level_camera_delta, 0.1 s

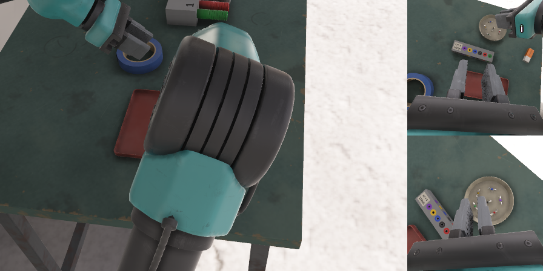R 44 712 630, 45 73 51, 72 4 -69, 12. L -141 616 720, 76 64 -6, -8 0 -100, 26. Camera 804, -2 78 62, 100 3 0

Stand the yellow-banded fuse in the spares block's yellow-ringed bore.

R483520508498539494500 L500500500
